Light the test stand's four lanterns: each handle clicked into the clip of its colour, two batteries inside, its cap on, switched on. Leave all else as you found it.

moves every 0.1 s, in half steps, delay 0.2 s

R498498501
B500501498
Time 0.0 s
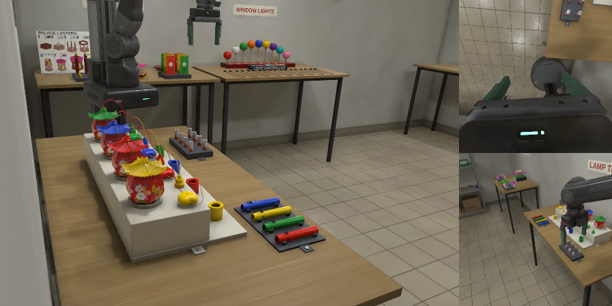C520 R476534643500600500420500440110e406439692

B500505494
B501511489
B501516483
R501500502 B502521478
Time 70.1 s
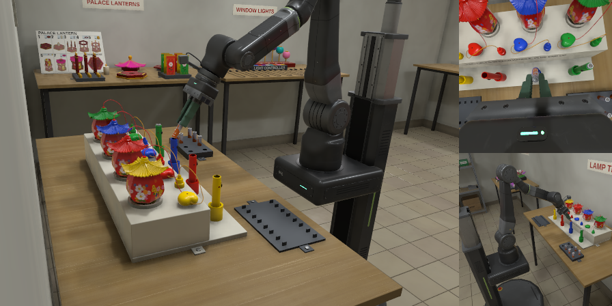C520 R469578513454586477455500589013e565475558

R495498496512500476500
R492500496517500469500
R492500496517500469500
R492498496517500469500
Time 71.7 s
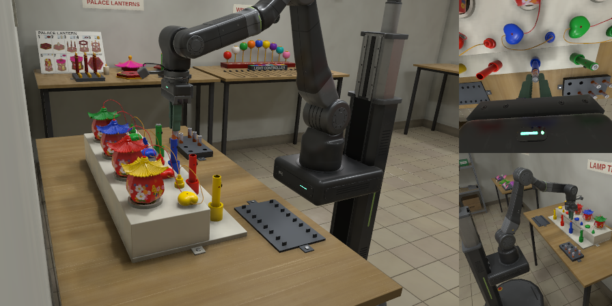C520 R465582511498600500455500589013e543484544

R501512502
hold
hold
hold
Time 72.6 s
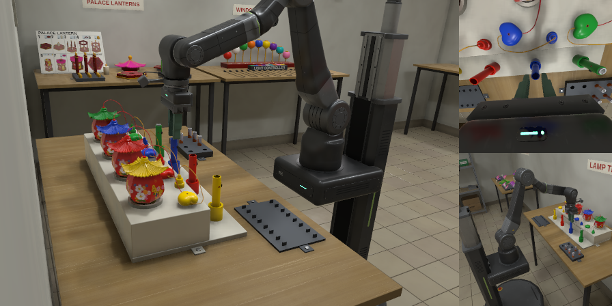C520 R465586511498600499455500589024e542485544

R514488557
R520502585502500499500
R526514606
R528520615
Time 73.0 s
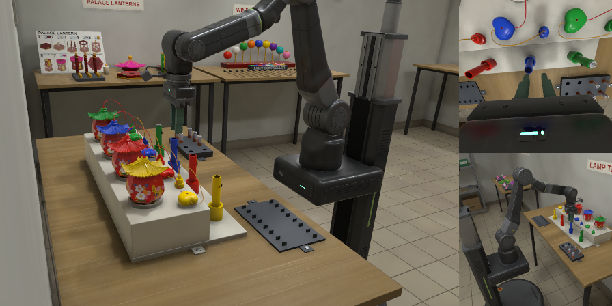C520 R466583518498600499455500589024e545482548

R528522615
R528522615500500497500
R528522612
R525522605
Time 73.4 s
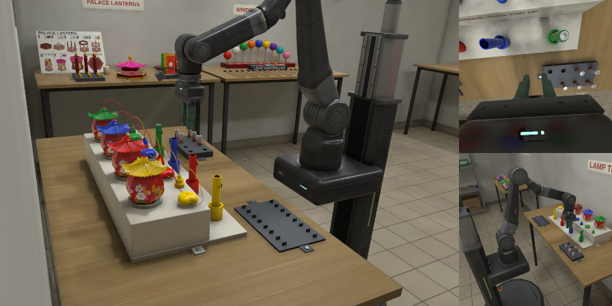C520 R473588544498600499455500589024e550478560

R522524591
R515524562
R510524533
R504520512
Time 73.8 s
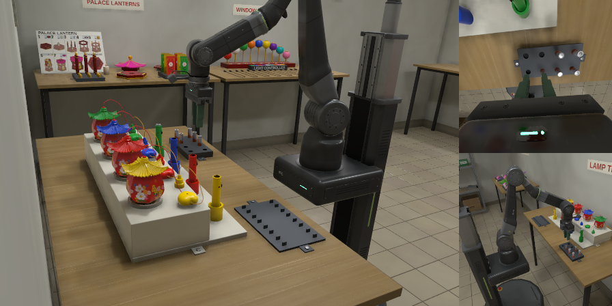C520 R478593566500600499455501589024e551477566

R502512503502500499500
R500506500
hold
hold
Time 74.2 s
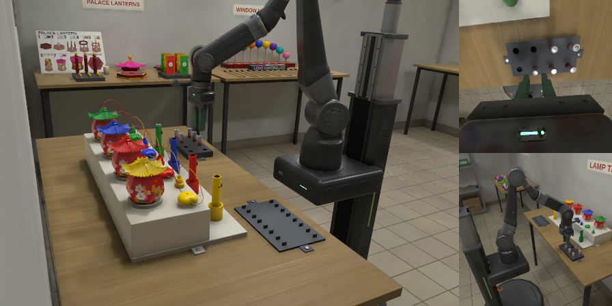C520 R479597568500600499455501589024e549478566

hold
R502512499
R502526499
R503532500
R503530500501500502476
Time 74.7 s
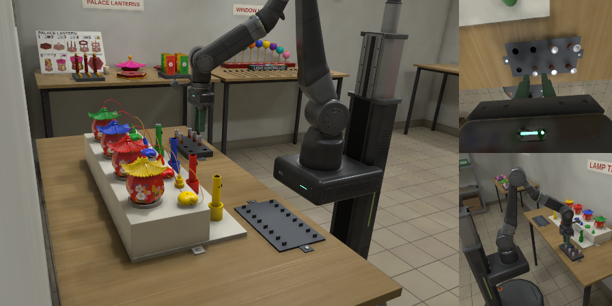C520 R479599568500600500455500589024e547479565

R503520500
R502508499500500500500
hold
hold
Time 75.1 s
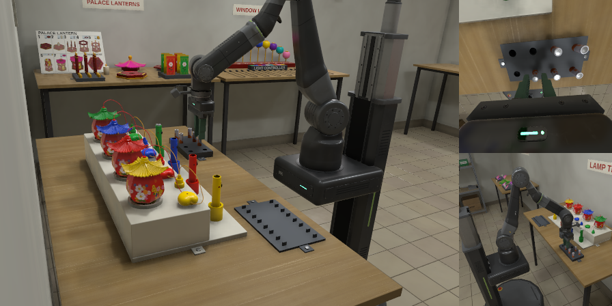C520 R479605568500600500455500589024e544480564

hold
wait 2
R501490502
R502480499
R500460493498500501500
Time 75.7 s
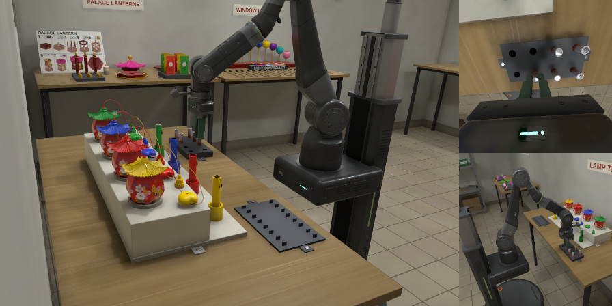C520 R479605568500600500455500589013e544480564

R498442481496500505500
R495436451494500512500
R491438419490500520500
R487442394487500525500
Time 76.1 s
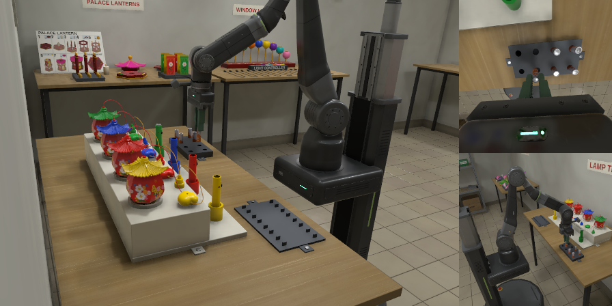C520 R478594563496600498455500589013e552477565

R484448381484500528500
R483450377483500531500
R483450377482500532500
R484452381483500531500
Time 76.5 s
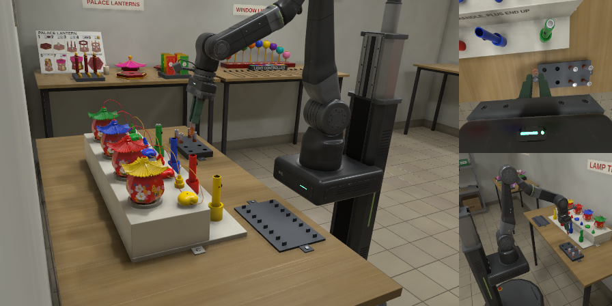C520 R474582538475596488455499589013e563474563

R486460393485498527500
R489478420487498520500
R493496452491500512500
R497508480495500506500
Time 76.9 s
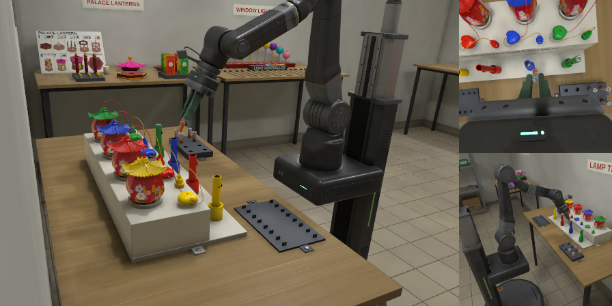C520 R471574516458588479454500589013e567474560

R499510496
R501506502
R501502502
hold
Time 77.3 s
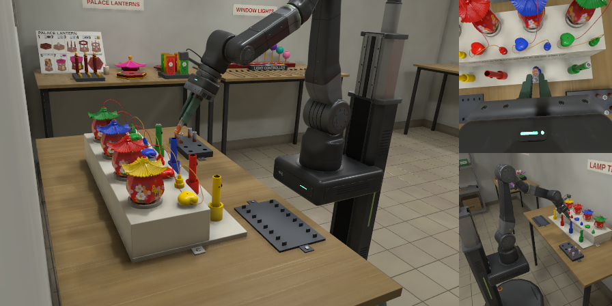C520 R470576513455586477454500589013e566474559

hold
R497504500500500503508
R493510498
R493512498
R496508498498500501500
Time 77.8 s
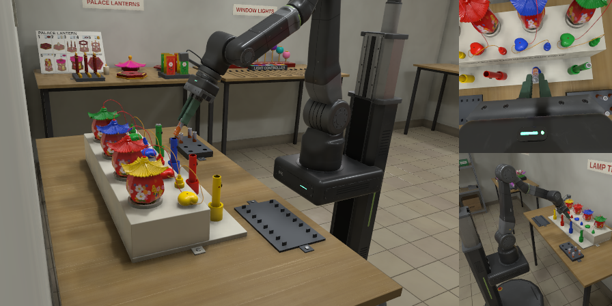C520 R469577513454586477454500589013e565474558

R501504502
R506502505502500499508
R501498502507500487500
R496498498513500475500
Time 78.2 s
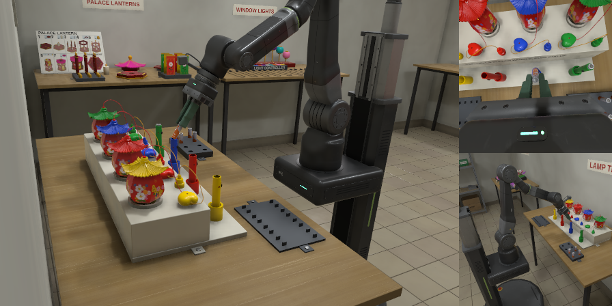C520 R469578513454586476455500589013e564475558

R491498495515500471500
R491498495517500469500
R492498496517500469500
R492500496517500469500
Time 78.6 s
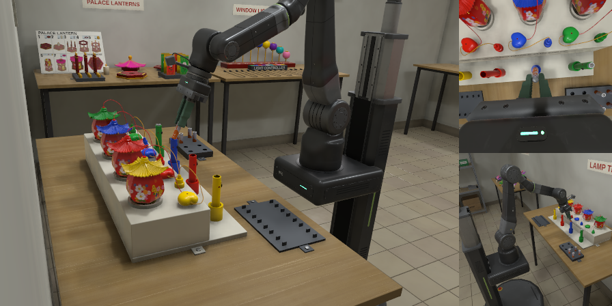C520 R468578512470594485455500589013e560476555

R491504495515500471500
R492506496514500472500
R496502498509500483500
R500500500
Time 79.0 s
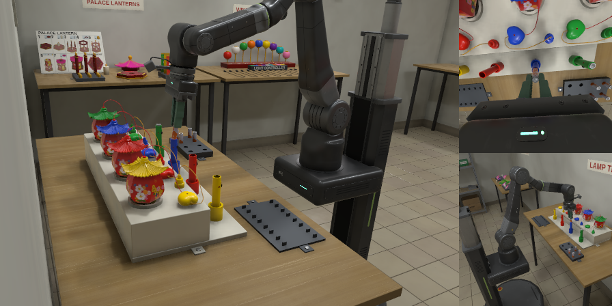C520 R465579511495600498455500589013e546482546

R503498500500500500500
hold
R501500502
R500510500
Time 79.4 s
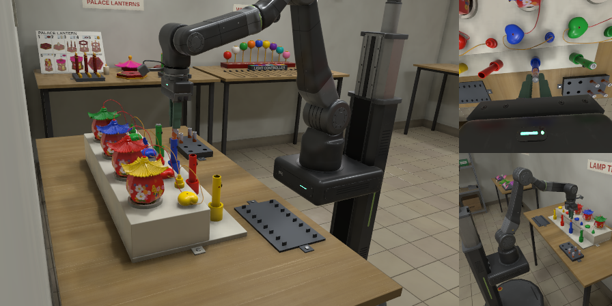C520 R465579511498600499455500589013e544483545

R500520500
R500526500
R500526500500500500511
R500520500
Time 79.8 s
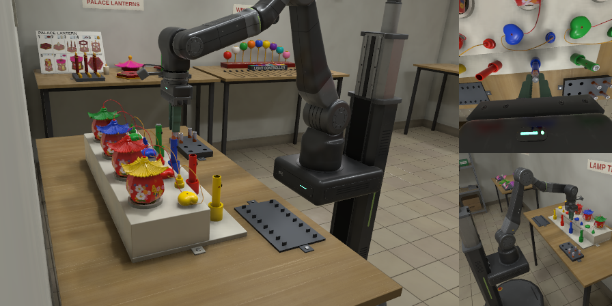C520 R465583511498600499455500589013e543484544

R500512500
R501504502498500501500
hold
hold
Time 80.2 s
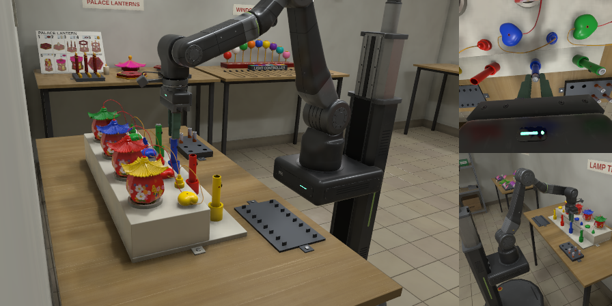C520 R465586511498600499455500589024e541485543

hold
hold
hold
R502490503
R501482512
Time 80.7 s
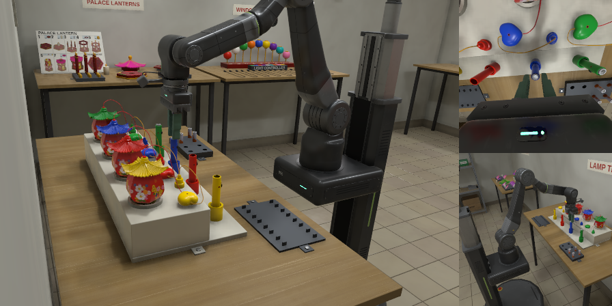C520 R465586511498600499455500589024e542485543

R500482536
R498490562
R497502591
R495514612502500499500
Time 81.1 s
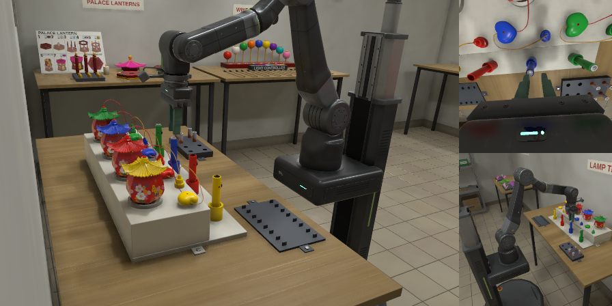C520 R464583518498600499454500589024e543483547

R495520622
R495522622502500499500
R495522622
R496522619502500499500
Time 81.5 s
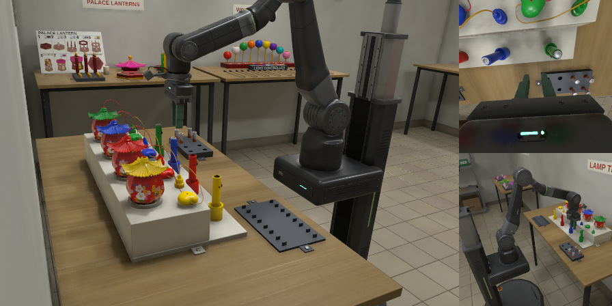C520 R464587540499600499454500589024e543482554

R495522612
R497522598
R500524568
R501526537
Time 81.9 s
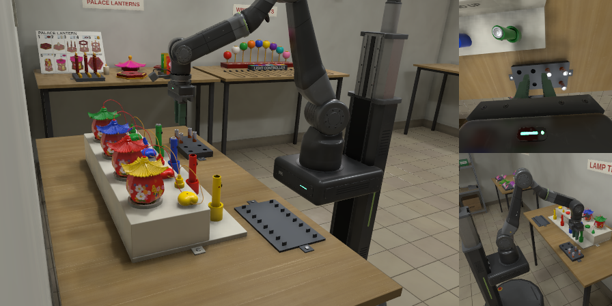C520 R463592565500600499454501589024e540482563

R501520514
R500512503
hold
hold
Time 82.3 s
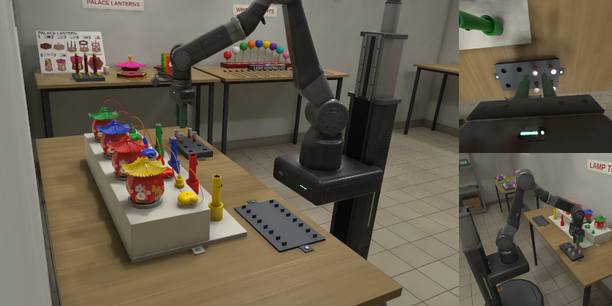C520 R462597573500600500454500589024e537483566

hold
R504512499
R504526499
R502532499
R502530499500500500476
